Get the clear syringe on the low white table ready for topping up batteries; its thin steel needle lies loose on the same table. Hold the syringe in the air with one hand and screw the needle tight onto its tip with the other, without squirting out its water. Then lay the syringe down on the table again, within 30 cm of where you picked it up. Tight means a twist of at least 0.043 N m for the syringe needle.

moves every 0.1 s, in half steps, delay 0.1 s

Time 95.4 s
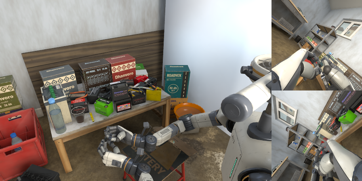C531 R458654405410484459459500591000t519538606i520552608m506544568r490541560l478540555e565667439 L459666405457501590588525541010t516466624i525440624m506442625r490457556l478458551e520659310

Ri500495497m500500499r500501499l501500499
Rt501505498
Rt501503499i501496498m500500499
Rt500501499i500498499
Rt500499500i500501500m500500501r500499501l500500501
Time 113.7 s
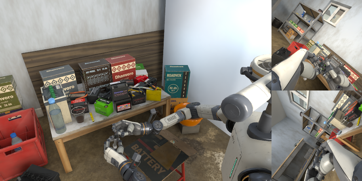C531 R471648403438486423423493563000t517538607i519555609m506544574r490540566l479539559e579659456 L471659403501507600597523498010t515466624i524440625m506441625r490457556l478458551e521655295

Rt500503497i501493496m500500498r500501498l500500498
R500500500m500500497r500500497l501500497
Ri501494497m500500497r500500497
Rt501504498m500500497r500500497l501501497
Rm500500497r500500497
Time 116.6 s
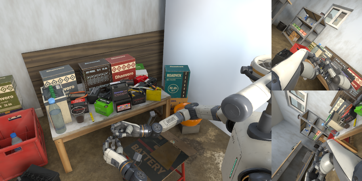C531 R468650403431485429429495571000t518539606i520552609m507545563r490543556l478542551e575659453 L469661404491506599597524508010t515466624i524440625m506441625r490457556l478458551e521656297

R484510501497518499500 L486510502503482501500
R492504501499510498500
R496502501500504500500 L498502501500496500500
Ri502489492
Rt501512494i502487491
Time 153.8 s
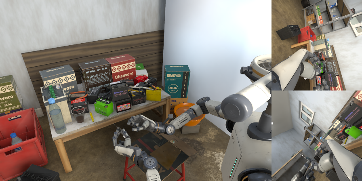C531 R489656423426482435441469575015t515524624i516564624m506544573r490540565l479539559e596656463 L478656413487477596594466505010t516465624i525440625m506440626r490457556l478458551e522661304

Ri499507501 L508496504506504492500
hold
hold
Rt500499500
R497500499t500502500
R494504496t501508498i501495499m500500499r500500499l500500499
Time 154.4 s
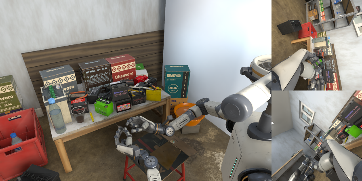C531 R489657422426482435441469575018t515524625i515570625m506544575r490540566l479539560e595657462 L480656414488475596592461501010t516465624i525440625m505441626r490457556l478458551e522661304

R489510491t500502500i500497500r499500500l500499500
R481514487t501507498i501494499r500500499l500500499
R478516484500498500500t499498501i499500501r500500501l500500501
R480514485t500506499i500495499r500500499l500500499
R486510490t499497501i499502501m500500501r500500501l500500501
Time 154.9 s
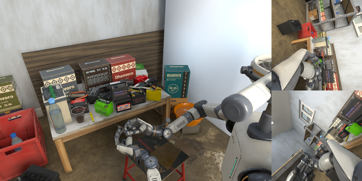C531 R485659420427482434441469574009t516530623i516565625m507544574r490540566l478539559e591660459 L480656414488475596592461501010t516465624i525440625m505441626r490457556l478458551e522661304

Rt500497500
Rt500495501
hold
hold
Rt500506500i501494500
Rt500507500
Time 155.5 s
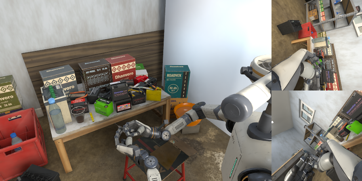C531 R483661418427482434441469574015t515526625i515567626m507544574r490540566l478539560e589661458 L480656414488475596592461501010t515465624i525440625m505441626r490457556l478458551e522661304

Ri501494500
Rt499505500i500494500
Rt499505500i500494500
Rt500504499i500496499m500500499r500500499l501500499
Rt501508497i501492497m500500497r500500497l501500498 L503500501t501477491m500515492
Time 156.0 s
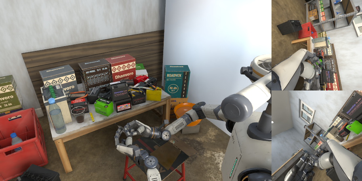C531 R483661418427482434441469574005t515532625i515561627m507544575r490540566l478539560e589661458 L480656414488475596592461501010t515465624i525440625m505441626r490457556l478458551e522661304

Rt501511496i502489496l501500497
Ri502490496m500500497r500500497
Rt501512496i502488496m500500497r500500497l501500497 L500500500
Rm500500497r500500497
Rt500512497m500500497r500500497l501500498
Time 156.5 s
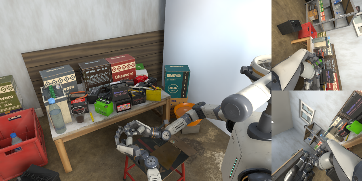C531 R483661418427482434441469574004t516533624i516560625m507544571r490540563l479539557e590661458 L480656414488475596592461501010t515465624i525440625m505441625r490457556l478458551e522661304

Rm500500497r500500497l500500498
Lt500488496i499505498m500508496
Rm500500497r500501497l500500498 Lt500501500i500501500m500501500
Lt500502500i500498500m500498500
Rt500508498i501492498m500500497l500501498 Lt500503500i500495500m500496500
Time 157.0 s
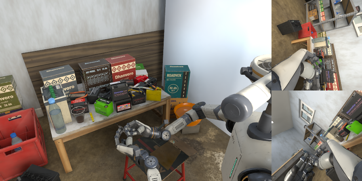C531 R483661418427482434441469574004t515533625i516560626m507544567r490540559l479539553e589661458 L480656414488475596592461501011t515467624i525440625m505440626r490457556l478458551e522661304

Rt500506498i501493498m500501499r499502500l500501500 Lt500510499i501488500m500489499r500501502l500501501
Rl500501500 Lt500511500i500489501m501488500r500502506l501502505
Rm500500502r500501501l500501501 Lt500508500i499494501m501493500r500501504l500501503
Rr500500501 Lt500503500r500503504l501502505
Li499501500r500501505l501501504
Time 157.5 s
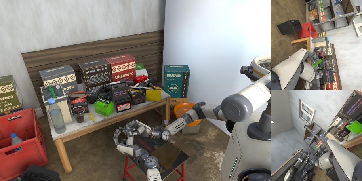C531 R483661418427482434441469574005t514533624i516560626m507545565r490542558l478540553e589661458 L480656414488475596592461501035t515478624i525428626m506428625r490459560l478460554e522661304

hold
Lr500499503l500500502
Lr500500502l500500502
Lr500500501
Rt502507498i501494498m500500501r500500501l500500501 L500502494
L503504482
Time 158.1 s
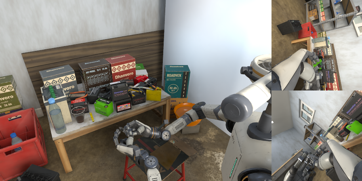C531 R483661418427482434441469574004t514533624i516560626m507544566r490542559l478541553e589661458 L480656414488475596592461501034t515478624i524429626m506428625r490460566l479461560e522661304

L505508469
L505510458
L505510463
Re510520491 L503504482
R499500498e519536481
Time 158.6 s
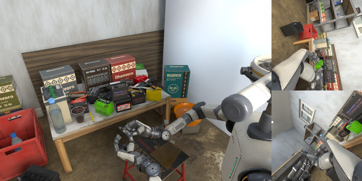C531 R483661418427482434441469574004t515533624i516560626m507544567r490542559l478541554e589661458 L481658406488475596592461501034t515478624i524429626m506428625r490460566l479461560e525662296

Re520540477
Re517536475 L500500500
Re517536474
Re516536472
Re515536468
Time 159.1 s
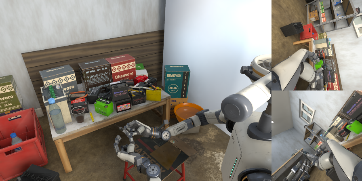C531 R483660418427482434441469574004t515533624i516560626m507544567r490542559l478541554e594671452 L481658405488475596592461501034t515478624i524429626m506428625r490460566l479461560e525662296

Re512534467
Re510532467
Re508530468
Re507524470
Re505520471
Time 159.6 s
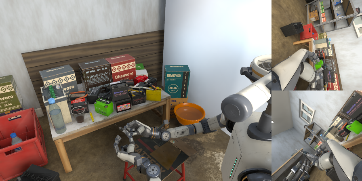C531 R483661418427482434441469574004t515533624i516560626m507544567r490542559l478541554e597680444 L481658405488475596592461501034t515478624i524429626m506428625r490460566l479461560e525662296

Re504518473
Re503516478
Rt502506499i501493498e502514480
R503500501497500499500 L501500497
R514500518496506495500 L506502481
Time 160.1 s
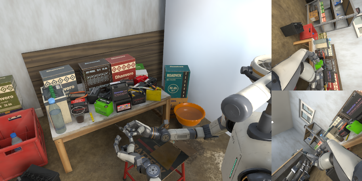C531 R483661418427482434441469574004t515533624i516560626m507544567r490542559l478541554e598685437 L481658405488475596592461501034t515478624i524429626m506428625r490460566l479461560e525662296

R530496541495514491500 L511502463
R547494560493522485500 L514500453
R558492574492528482500 L519498454
R564492580491530480500i501492498e548522434 L520498453
R565492584491530480500t501508498i501491498m499500499r500500499 L519496454
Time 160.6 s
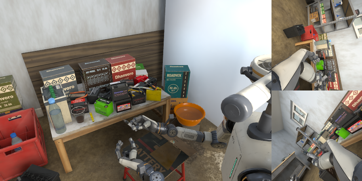C531 R492660431416487447450480584004t515533625i516560626m507544567r490542559l478541554e608690426 L484658396488475596592461501034t515478624i524429626m506428625r490460566l479461560e528661286

R564492586491532480500t502509497i502490497l501500499 L520494453
R563494583491530480500t502511497i502489496m500500498r500501498l501500498e516508465 L522494457
R562492581490530482500t502512497i502488496m500501497r500501498l500501498e515502489 L518496465
R561490583490532482500t502513497i502488496r500501498e508500499 L512496473
R559490584491530480500t502513496l500501499e499498504 L506498485
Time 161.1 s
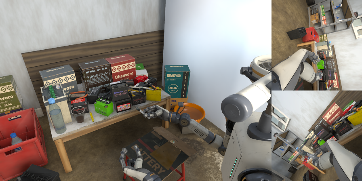C531 R510659455404501474473495596004t516533624i516559626m506545565r490543558l479541552e616692417 L490657384488475596592461501034t515478624i524429626m506428625r490460566l479461560e534658275

R559490584491530480500r500500499e494496513
R561490583491530480500e490496520
R558490582491530480500e478498524
R558490582491530480500e477494533
R560490586491532480500e483488545
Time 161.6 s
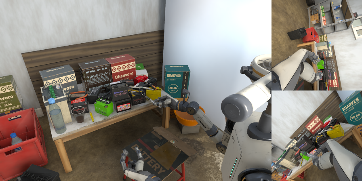C531 R527657479402519500502506600004t516534624i517560626m506545563r490543556l478542551e614691421 L490656382488475596592461501034t515478624i524429626m506428625r490460566l479461560e535658273

R559490584491532480500e490482552
R559490584491530480500e491478556
R560490586491530480500t502510497i501489496m500500499e491472558
R559492584491530480500t502511497i501487496e491470558
R559492584491532480500t502512497e493464557
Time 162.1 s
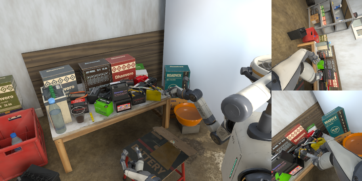C531 R543656502411538525531511594004t516534624i517559626m506545563r490543556l478542551e611686435 L490656382488475596592461501034t515478624i524429626m506428625r490460566l479461560e535658273

R560492586491532480500t502511497i501489496e495460556
R557490584491530480500t502512497i502488496e497456554
R557492584491530480500t502513496e497452554 L500500500
R555494585491530480500e498450551
R550500582491530480500e496450546
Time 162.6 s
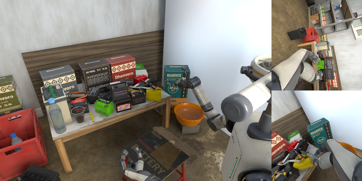C531 R560654526430556543558511581004t516533625i516559626m506545562r490543556l478542551e610675450 L490656382488475596592461501034t515478624i524429626m506428625r490460566l479461560e535658273

R536512579494526483500e493456536
R517528572496520487500e490466527
R499542555497512490500
R488546542498508494500
R479546532
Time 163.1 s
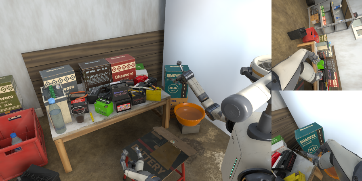C531 R569660546448568552574506566004t516534625i516559626m506545562r490543556l478542551e608665459 L490656382488475596592461501034t515478624i524429626m506428625r490460566l479461560e535658273

R475546527
R474546523
R476546523
R476546523
R478544522t502511497
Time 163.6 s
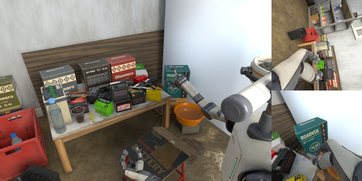C531 R563672554450569552576506565004t516534625i516559626m506545562r490543556l478542551e603664459 L490656382488475596592461501034t515478624i524429626m506428625r490460566l479461560e535658273

R478544522t502512496i501487495
R478544522
R476544523
R478542522
R483534518
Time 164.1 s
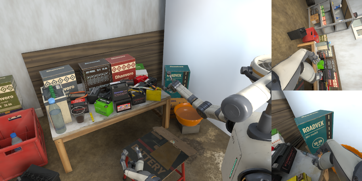C531 R557684560449569552575506565004t516533624i516559625m506545562r490543556l478542551e595661460 L490656382488475596592461501034t515478624i524429626m506428625r490460566l479461560e535658273

R488526514
R494514506
Rt501509498i501491498
R500500500t501506499i501494499m500500501
Rm500499503r500499501l501499501
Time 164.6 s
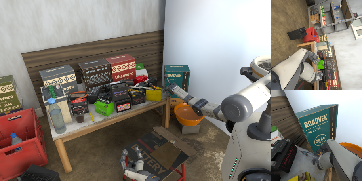C531 R554690563449569552575506566004t516533624i516559626m506545562r490543556l478542551e590658461 L490656382488475596592461501034t515478624i524429626m506428625r490460566l479461560e535658273

Ri501493498r500499502l501499502
Rm500499503
R499506496500504500500
R500512494500506500500
R500512494
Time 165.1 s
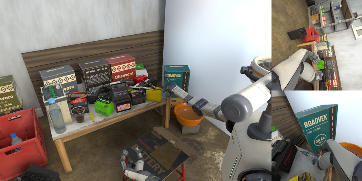C531 R554690563450569553576506565004t515533625i516560626m506544566r490542558l479541553e590658460 L490656382488475596592461501034t515478624i524429626m506428625r490460566l479461560e535658273

R499504498503502501500
hold
R500500500500500500500
hold
hold
hold
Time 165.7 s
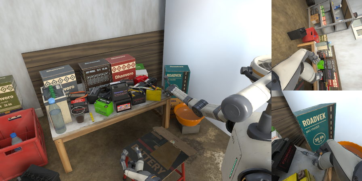C531 R554692562451568554577506563004t515533625i516560626m506544566r490542558l479541553e590659460 L490656382488475596592461501034t515478624i524429626m506428625r490460566l479461560e535658273

R500502500
R500504500
R500504500
R500504500
R500506500
R500506500
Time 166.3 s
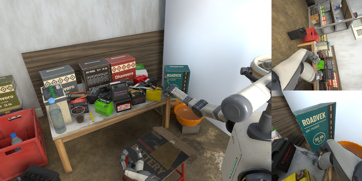C531 R554693562451568554577506563004t515533625i516560626m506544566r490542558l479541553e589659460 L490656382488475596592461501034t515478624i524429626m506428625r490460566l479461560e535658273

R500504500
R500506500
R500500500
hold
hold
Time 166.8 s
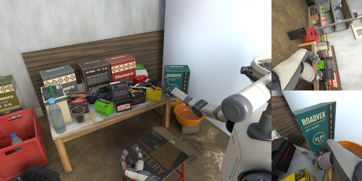C531 R554693562451568554577506563004t516532625i516559626m506544566r490542558l479541553e589659460 L490656382488475596592461501034t515478624i524429626m506428625r490460566l479461560e535658273

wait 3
Rt501505498i501495498r500500501
Rt500502500i500498500r500500501
Rt500499500i500501500r500500499
Rt500497500i499503500r500500499
Rt500495500i499505500
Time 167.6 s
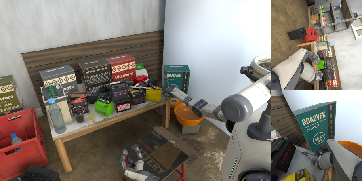C531 R554693562451568554577506563006t515531625i516560626m506544566r490542559l479541553e589659460 L490656382488475596592461501034t515478624i524429626m506428625r490460566l479461560e535658273

Rt500492499i499510499m500499503r500500502l500499502
Rt500496499i500510499m500498504r500500504l500499504
Ri500508499m500498504l500499504
Rt500501500m500499503r499500503l500499504
Ri500499500m500502504
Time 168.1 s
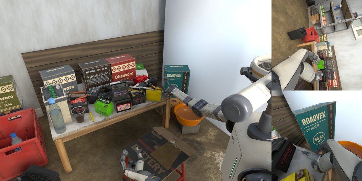C531 R554693562451568554577506563016t515525624i515571625m506542570r490542562l479540557e589659460 L490656382488475596592461501034t515478624i524429626m506428625r490460566l479461560e535658273

Ri500497500m500502503r500500502
Ri500496501m500501502
Rr500499501
Rr500499501
R499492498
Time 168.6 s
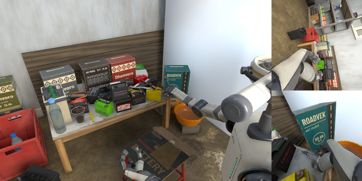C531 R554693562451568554577506563015t515526624i515568626m507543574r490541564l478539559e589659460 L490656382488475596592461501034t515478624i524429626m506428625r490460566l479461560e535658273

R501482497r500499501
R504470494
R508458491
R518444479497500499500
R531428465
